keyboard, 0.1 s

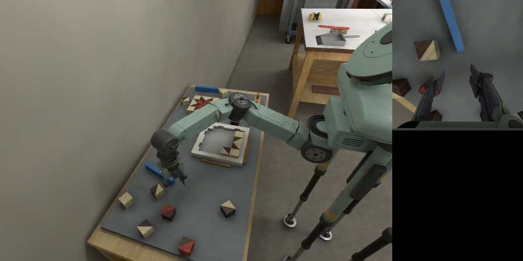R -131 719 465, 1 100 1, 82 -1 58, 54. Base. Camera 1647, -4 68 73, 100 7 0

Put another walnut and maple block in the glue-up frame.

> f1
